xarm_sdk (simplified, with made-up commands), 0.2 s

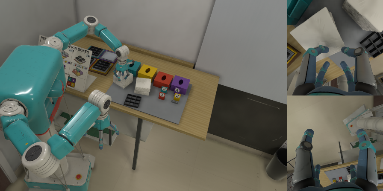R 417 -260 1136, 0 0 -100, -15 99 0, 126, tips 0 -73 124, 73 0 123, 0 73 123, -72 0 123. L 439 390 923, -1 0 -100, 98 -22 -1, 47, tips 0 30 123, 30 0 123, 0 -30 123, -30 0 123. Base. Camera 554 -893 2023, 3 71 -70, 99 5 9
right.set_servo_cartesian([417.1, -260.0, 1135.9, -179.9, -0.1, -171.4])
right.set_gripper_position(850)
right.move_thumb(0.0, -72.6, 123.6)
right.move_index(72.6, 0.0, 123.1)
right.move_middle(0.0, 73.0, 123.4)
right.move_ring(-72.3, 0.0, 123.2)
left.set_servo_cartesian([439.0, 390.4, 923.4, -179.5, 0.0, 77.2])
left.set_gripper_position(315)
left.move_thumb(0.0, 29.7, 123.1)
left.move_index(29.8, 0.0, 123.3)
left.move_middle(0.0, -30.5, 123.0)
left.move_ring(-29.7, 0.0, 123.3)
base.move(0.0, 0.0, 0.0)

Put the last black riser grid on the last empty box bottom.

right.set_servo_cartesian([416.9, -260.1, 1135.8, -180.0, -0.1, -171.4])
right.set_gripper_position(847)
right.move_thumb(0.0, -72.5, 123.6)
right.move_index(72.1, 0.0, 123.2)
right.move_middle(0.0, 72.5, 123.6)
right.move_ring(-72.0, 0.0, 123.4)
left.set_servo_cartesian([468.8, 346.8, 923.2, -180.1, 0.1, 77.7])
left.set_gripper_position(316)
left.move_thumb(0.0, 30.3, 123.2)
left.move_index(29.4, 0.0, 123.3)
left.move_middle(0.0, -30.2, 123.4)
left.move_ring(-29.2, 0.0, 123.2)
